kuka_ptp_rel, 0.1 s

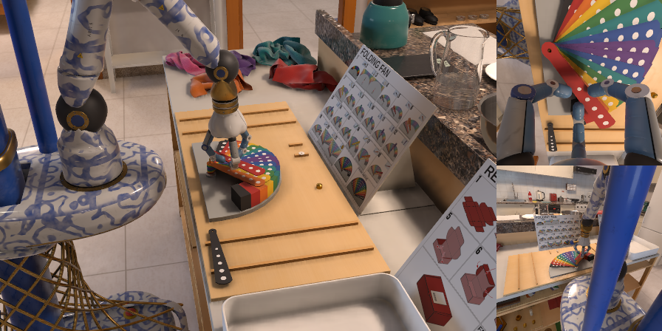R joints 7 10 -3 132 4 36 12, 389 -49 887, 5 2 -100, 91 -42 3, 26, tips 0 -21 132, 20 11 133, -17 9 132. Torso joints 482. Base. Camera 216 -1170 1573, 16 84 -52, 98 -20 -2

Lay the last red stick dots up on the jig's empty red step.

PTP_REL {A1 -0.19, A2 0.30, A3 0.05, A4 0.20, A5 0.24, A6 -0.39, A7 1.13}
GRIP(10.9)
